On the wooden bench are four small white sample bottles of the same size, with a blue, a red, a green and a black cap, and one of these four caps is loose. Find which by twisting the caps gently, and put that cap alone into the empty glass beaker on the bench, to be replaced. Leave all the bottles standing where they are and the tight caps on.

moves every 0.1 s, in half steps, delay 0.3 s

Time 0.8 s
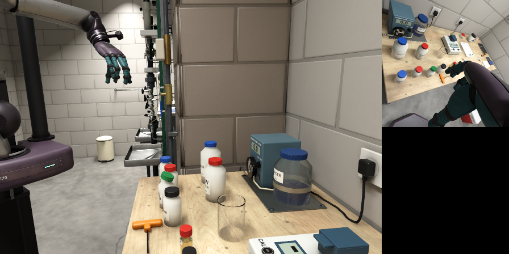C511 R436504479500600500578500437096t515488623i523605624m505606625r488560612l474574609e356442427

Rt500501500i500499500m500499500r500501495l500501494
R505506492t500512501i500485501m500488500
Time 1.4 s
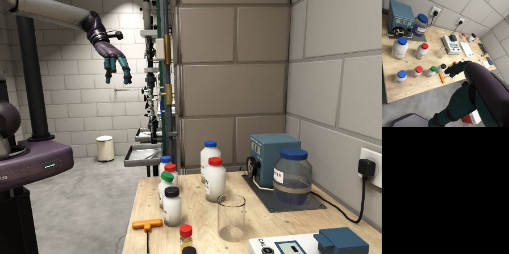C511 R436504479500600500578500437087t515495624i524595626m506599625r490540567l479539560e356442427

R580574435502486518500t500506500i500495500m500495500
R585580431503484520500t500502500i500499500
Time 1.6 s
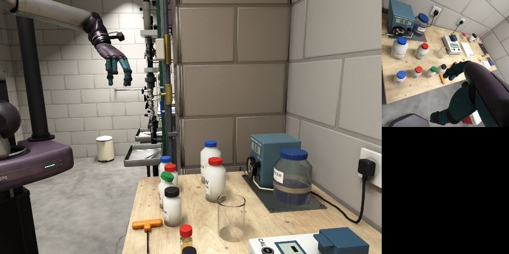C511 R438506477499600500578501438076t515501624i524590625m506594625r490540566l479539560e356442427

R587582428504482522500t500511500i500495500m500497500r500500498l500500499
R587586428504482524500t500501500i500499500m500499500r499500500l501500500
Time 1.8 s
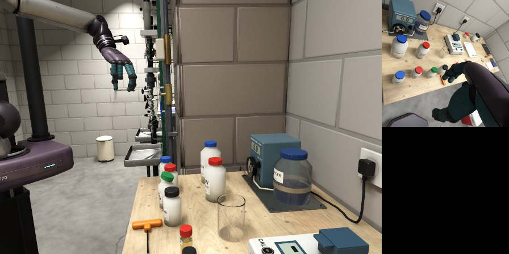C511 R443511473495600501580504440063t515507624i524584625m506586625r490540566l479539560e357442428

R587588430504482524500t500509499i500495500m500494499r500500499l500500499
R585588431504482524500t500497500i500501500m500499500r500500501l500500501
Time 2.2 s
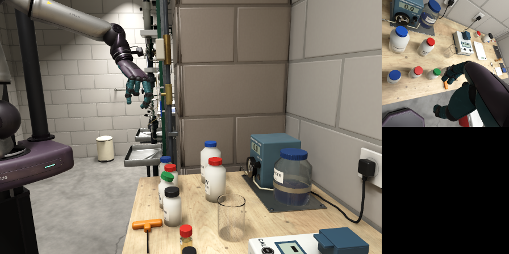C511 R457524463483599501584515448052t515514625i524581625m506583625r490540565l479539559e366442433

R579596435504482524500
R576600439506484521500
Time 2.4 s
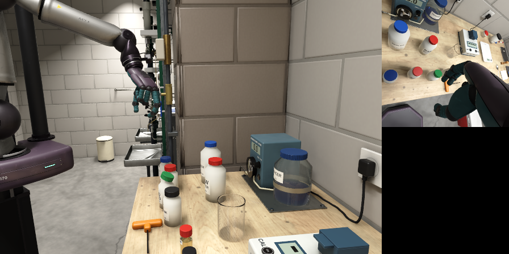C511 R465533456474597501585524453051t515514624i524580625m506581625r490540566l478539559e378444436

R572602440504484518500
R565602444503486514500
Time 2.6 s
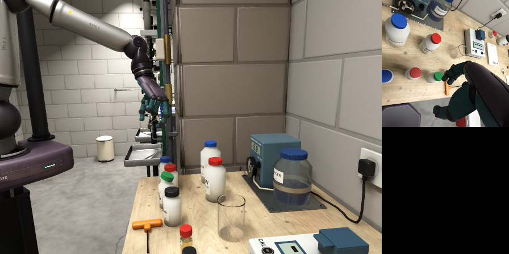C511 R470538452469595501586528457055t515512625i524582625m506582625r490540566l478539560e383445436

R556600454502490510500
R539590467500494506500
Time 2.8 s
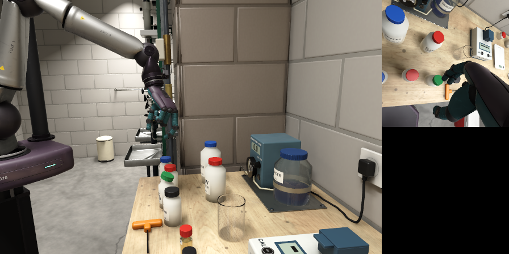C511 R476546448463593501586535462056t515512625i524582625m506583625r490540566l478539560e393448436

R524576478
R510554488
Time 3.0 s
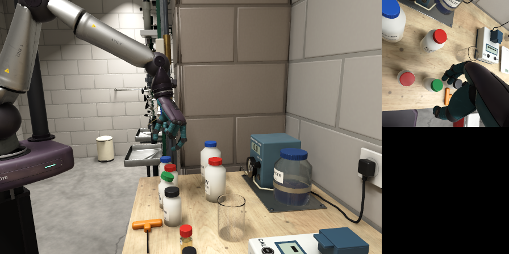C511 R482556442458591500585540466056t515511625i524582625m506583625r490540566l478539560e405454435

hold
hold
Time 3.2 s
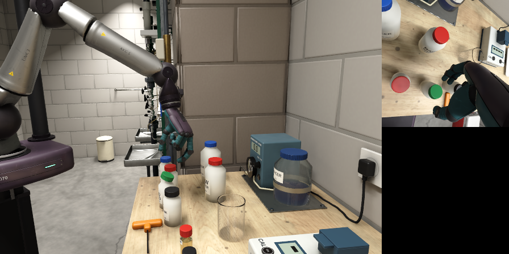C511 R486563439456590499585542468056t515511625i524582625m506583625r490540566l478539560e411457434

hold
hold
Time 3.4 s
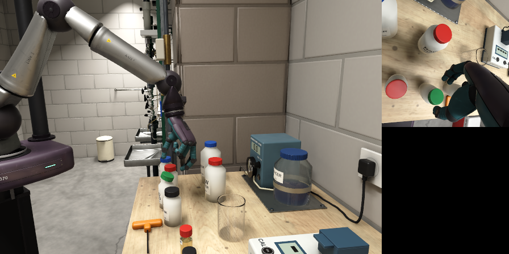C511 R487567438456590499585542468056t515511625i524582625m506583625r490540566l478539560e412458434

hold
hold
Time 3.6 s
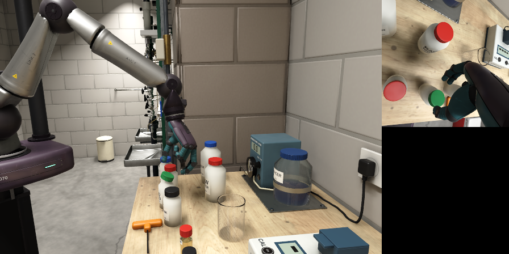C511 R487568438456590499585542468056t515511625i524582625m506583625r490540566l478539560e413459434

hold
R496498499
hold
R496496499
R496496499
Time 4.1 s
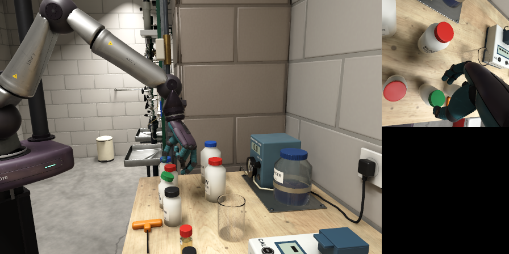C511 R487568438456590499585542468056t515511625i524582625m506583625r490540566l478539560e413459434

hold
R496498499
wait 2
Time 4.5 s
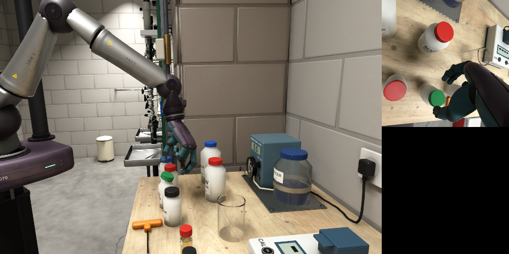C511 R487568438456590499585542468056t515511625i524582625m506583625r490540566l478539560e413459434

R492504496
R484514491t500501500i500499500m500499500
R479526489499500498500t500503500l500500499
R475536490t500508500i500496500m500496500r500500498l501501498
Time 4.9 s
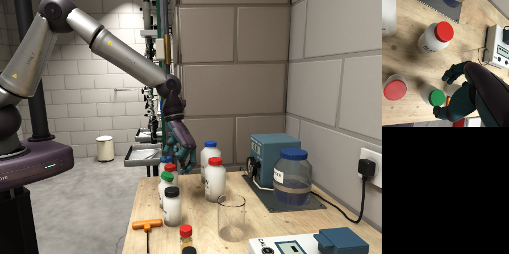C511 R487568438456590499585542468056t515511625i524582625m506583625r490540566l478539560e412459434

R476538494t500502500i500499500m500499500r500500499l501500500
R480532497499500498500t500506499i500496499m500496499r500500499l500500499
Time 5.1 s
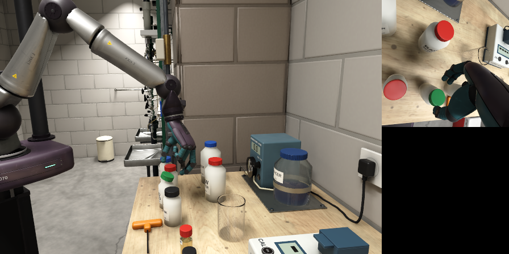C511 R486569438456590499585542468056t515512625i524582625m506582625r490540566l478539560e412459434

R484522497t500498500i500499500m500499500r500500501l500500501
hold
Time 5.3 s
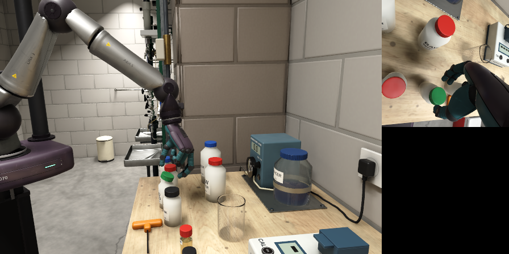C511 R484572437456590499585541468049t515516625i524580625m506580625r490540565l479539559e413459434

Ri500501500
Rt500501500i500499500m500499500
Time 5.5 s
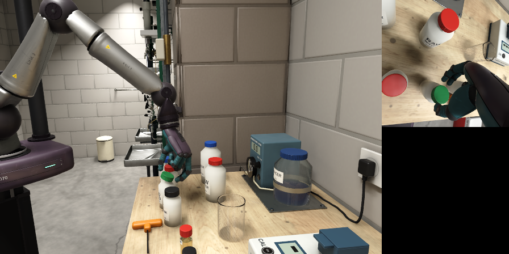C511 R483575437457590499586541468045t515518624i524578625m506579625r490540565l479539559e413459435

Rt500510500i500490500m500489500
Rt500504500i500498500m500498500
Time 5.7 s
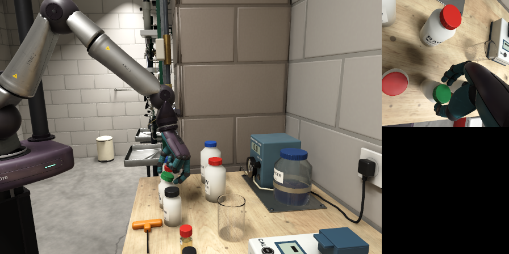C511 R482576436457590499586541468048t515516624i524579625m506579625r490540566l479539559e413459435

Rt501509498i500496499m500497499r500500498l500500498
Rt500501500i500499500m500499500r500501500l501500500
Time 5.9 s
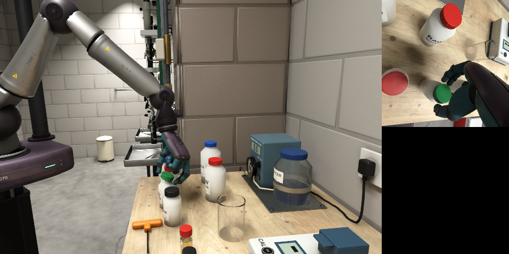C511 R482576436457590499586540468047t515516625i524578625m506578625r490540566l479539560e413459435

Rt500504500i500496500m500496500r500500499l501500500
Rt500507499i499494500m500494499r500500497l500500498
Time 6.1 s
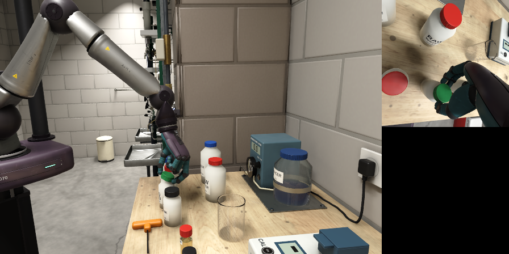C511 R482576436457590499586540468037t515521625i524573625m506573625r490540566l479539560e413459435

Rt501511497l500500497
Rr500500497
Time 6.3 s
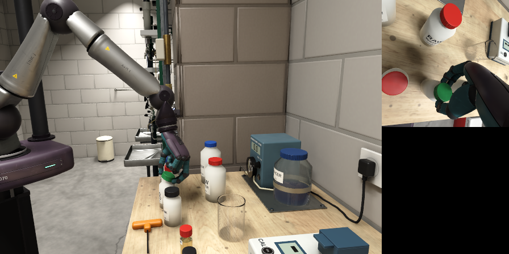C511 R482576436457590499586540468036t515522624i524573625m506573625r490540565l479539559e413459435

R498498501504494499500t501512498i500494499m500494499r500500497l501501498
R498498501508486499500t501511498l501501498
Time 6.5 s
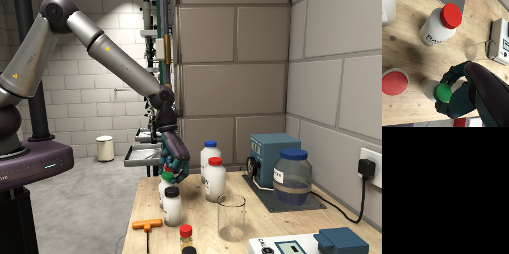C511 R482576436457590499586540468034t515522624i524572625m506572625r490540564l479539558e413459435

R497498499513474500500r500500497l500501498
R497498499517464500500
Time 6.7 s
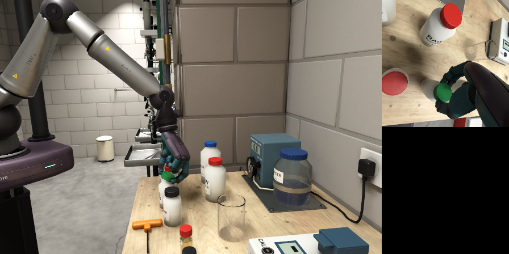C511 R482576436457590499586540468033t515524624i523572626m506572625r490540562l479539556e413459435

R497496499520458501500r500501497l500500498
R498496501522456501500
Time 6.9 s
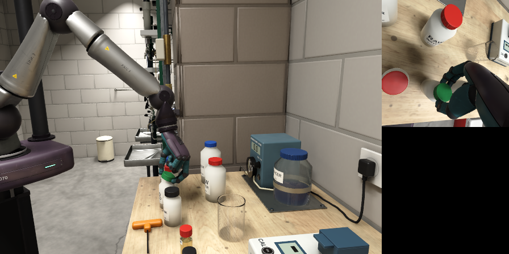C511 R482576436457590499587541472033t515523624i524571626m506572625r490540560l479540555e413459432

R498496501520460501500l500501498
R498496501517466500500
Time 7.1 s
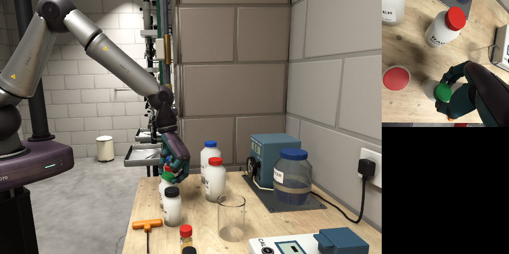C511 R482576436457590499588542480033t515523624i524571626m506571625r490540559l479541554e413459430

R497496499513476500500m500494498r499501499
R498496501508486499500
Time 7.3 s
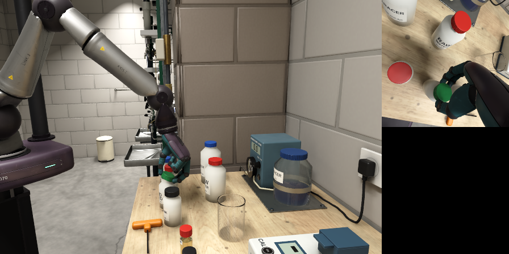C511 R482576436457590498590543492033t516523624i524571626m506571626r490541557l479540553e413459426

hold
Rr500502499
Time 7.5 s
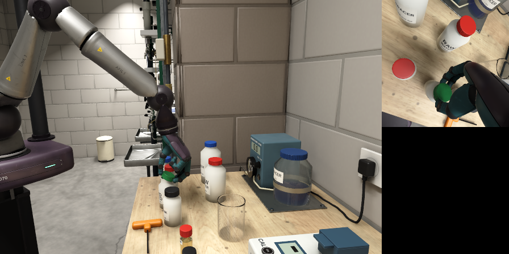C511 R482576436457590498590543504033t516523624i524571626m506572626r490541557l478541552e413460421

R497498499
hold
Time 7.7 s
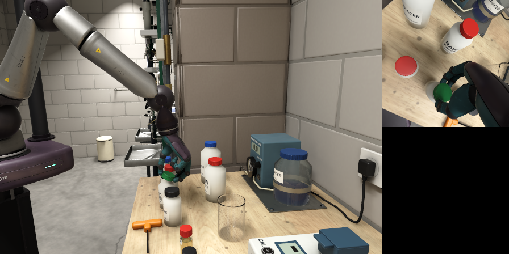C511 R482576436457590499590543510033t516523624i524571626m506571625r490542556l478542551e413460418

hold
R500492500
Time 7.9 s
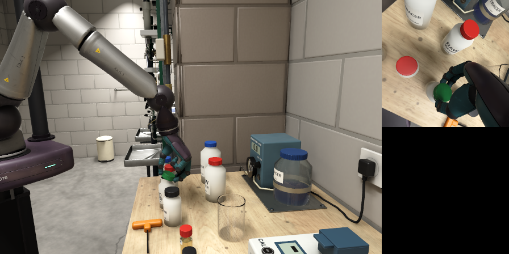C511 R482576437457590499590543511033t516523624i524571626m506571625r490543556l478542551e413460418

R502480499
R513462495499500498500
R527446486499502496500
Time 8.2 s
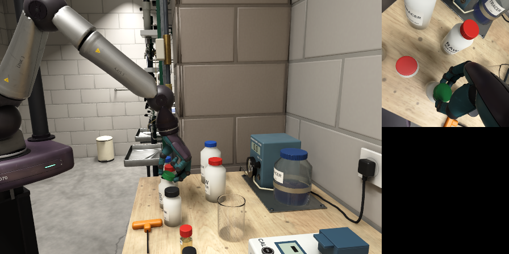C511 R482576436457590499590543511033t516523624i524571626m506571625r490543556l478542551e413460418

R544440469498508490500
R564444449497514480500
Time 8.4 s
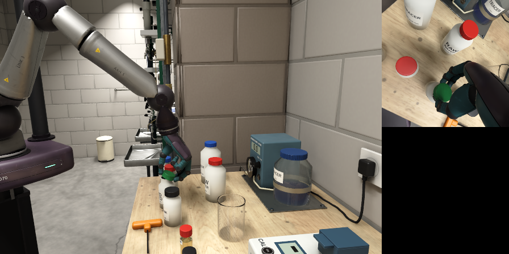C511 R483574436457590499590543511033t516523624i524571626m506571625r490543556l478542551e412460418

R576454434496520472500
R580466426495524468500
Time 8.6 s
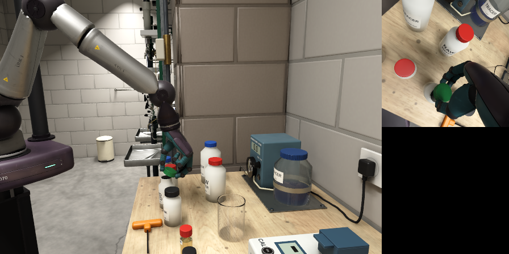C511 R484571436457590499590542511033t516523624i524571626m506571625r490543556l478542551e412459418

R577476425496526465500
R573486427495526463500
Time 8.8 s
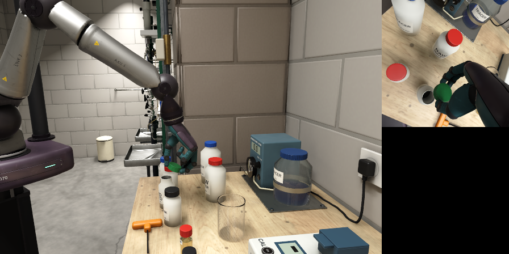C511 R490566432463593500593537506033t516523624i524571626m506571625r490543556l478542551e411459417

R573494427495526462500
R571502427493526462500
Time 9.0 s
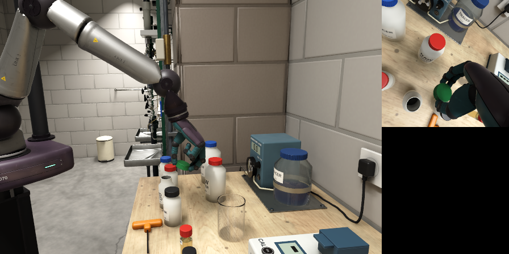C511 R497563426471596501596529500033t516523624i524571626m506571625r490543556l478542551e411459417

R573510425493526462500
R576518421493526464500
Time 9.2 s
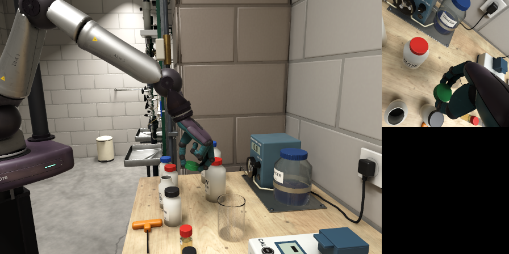C511 R502563421478597501597522494033t516523624i524571626m506571625r490543556l478542551e411459417

R575528424494524466500
R566538431496520472500
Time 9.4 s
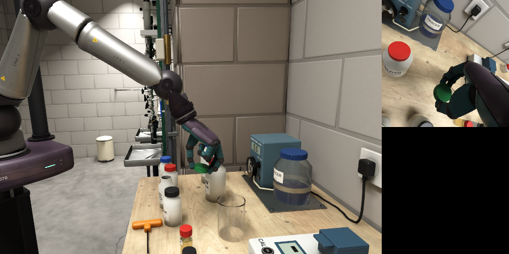C511 R508563416488599501598512487033t516523624i524571626m506571625r490543556l478542551e412460417

R551540447497514480500
R534538464
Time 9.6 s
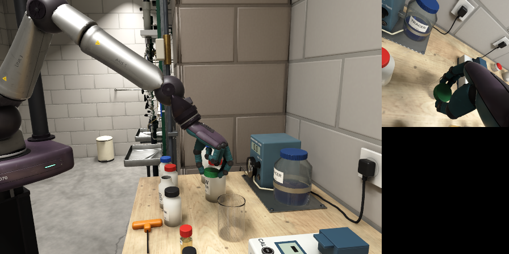C511 R515564410497600499598503480033t516523624i524571626m506571625r490543556l478542551e415462419

R518528479
R507516489
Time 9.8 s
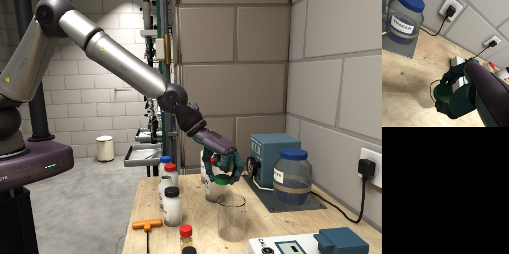C511 R522568403507600498596493473033t516523624i524571626m506571625r490543556l478542551e421467420

hold
hold
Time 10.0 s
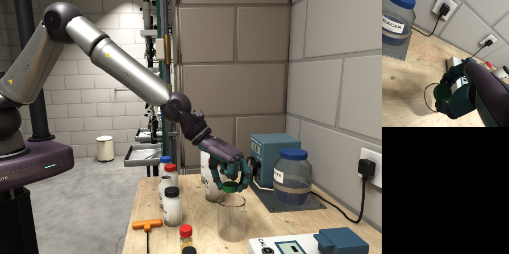C511 R525571400510600497595490471033t516523624i524571626m506571625r490543556l478542551e424469420

R497500499
hold
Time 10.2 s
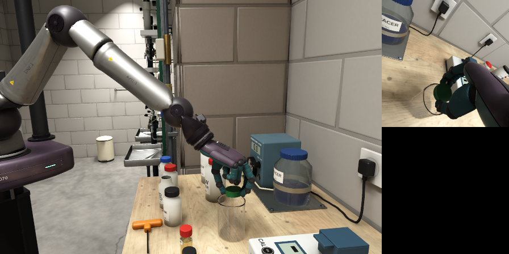C511 R526572399510599497595490471033t516523624i524571626m506571625r490543556l478542551e424470420

hold
R498504501
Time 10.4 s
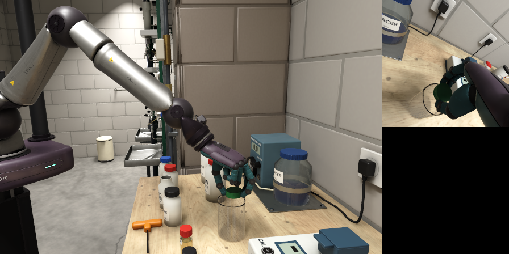C511 R526573399510599497595490471033t516523624i524571626m506571625r490543556l478542551e424470420

R496510499
R496516499i499493498
R496516499t500510498
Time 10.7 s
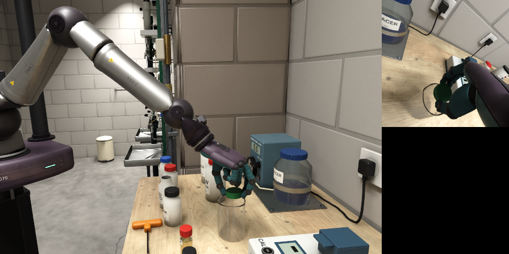C511 R526573399510599497595490471033t516523624i524571626m506571625r490543556l478542551e424470420

Rt500505499i499497499m500497499
Rt501500500i500501500m500501500
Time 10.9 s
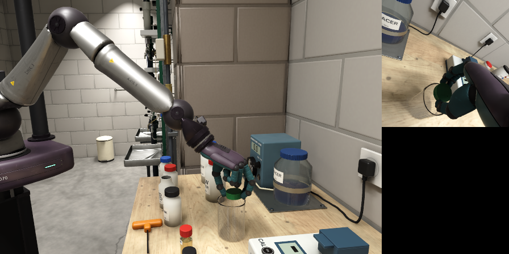C511 R526574399510599497595490471033t516523624i524571626m506571625r490543556l478542551e425470420

Rt500498500i500503500m500503500
Rt500496500i500505500m500505500
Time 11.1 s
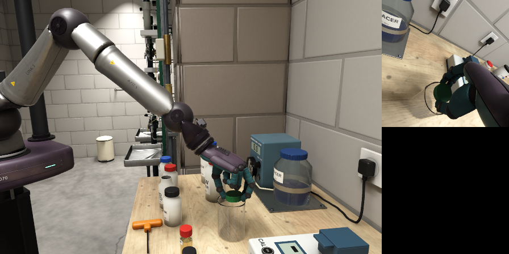C511 R526575399510599497595490471033t515523624i524571625m506571625r490543556l478542551e425471420

hold
Ri500503500r500499502l500499502
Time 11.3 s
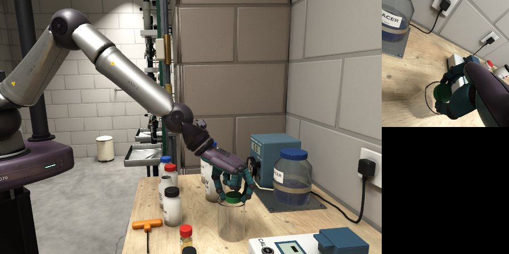C511 R526575399510599497595490471035t516522624i524572625m506572625r490543556l478542551e426471420

Rr500496503l500498504
Rt500499500r500499505l500499503
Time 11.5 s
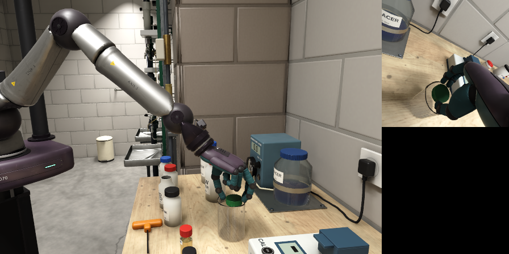C511 R526576399510599497595490471042t515519624i524576625m506576625r490543556l478542551e426471420

R496490501r500499503l501498503
R496476499t500498500m500501500r500501505l501498503
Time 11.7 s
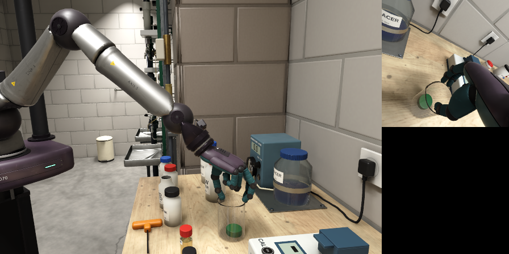C511 R526576399510599497595490471043t515518624i524577625m506577625r490542557l478541552e426471420

R492454501t500488500i500510500m500511500l501499503
R486432503
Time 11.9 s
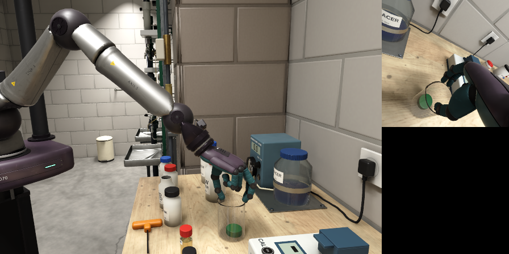C511 R526575399510599497595490471044t515518624i524577625m506577625r490541560l478540555e426471420

R472416506t500492500r500500502l500500501
R457406511l500500501
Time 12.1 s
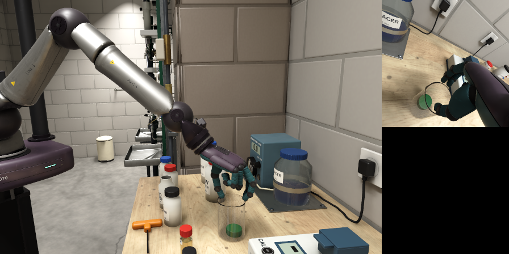C511 R526573399510599497595489471050t515514624i524580625m506580625r490541563l479538557e424470420

R440408516r500499501
R427416522r500499501l500501501
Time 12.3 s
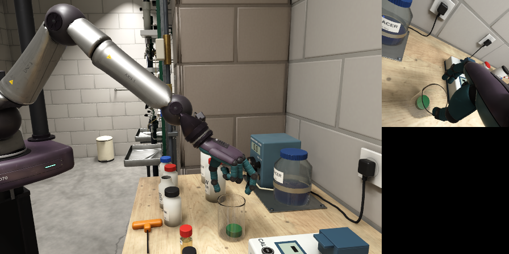C511 R525569399510599497595489471063t515508624i524586625m506586625r490541564l479538558e423468420

R423430524
R427446520
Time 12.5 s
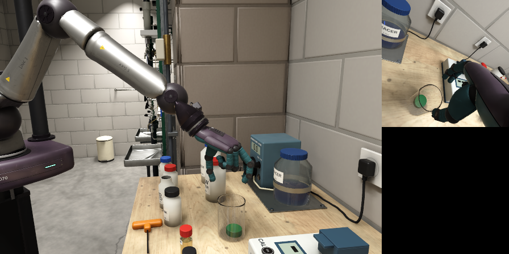C511 R522561400510599497595489471065t515506624i524587625m506587625r490541565l478538559e418464420

R442464515
hold
